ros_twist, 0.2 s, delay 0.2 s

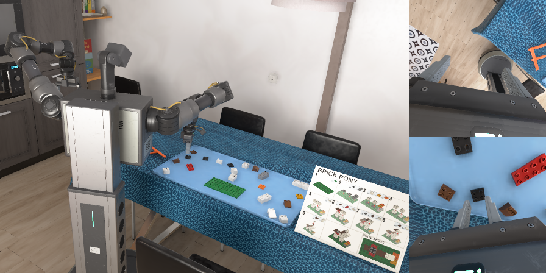R 494 -288 53, 0 0 -100, -100 -5 0, 31. L 445 389 311, 0 0 -100, 0 -100 0, 110. Base. Camera -1428 -602 1025, 91 10 -41, 14 -99 7

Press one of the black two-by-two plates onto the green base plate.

right_twist: {linear: {x: -0.002, y: -0.002, z: -0.053}, angular: {x: 0.00, y: 0.00, z: 0.00}}
right_gripper: {position: 0.031}
left_twist: {linear: {x: 0.000, y: 0.000, z: 0.000}, angular: {x: 0.00, y: 0.00, z: 0.00}}
left_gripper: {position: 0.110}
cmd_vel: {linear: {x: 0.000, y: 0.000}, angular: {z: 0.00}}
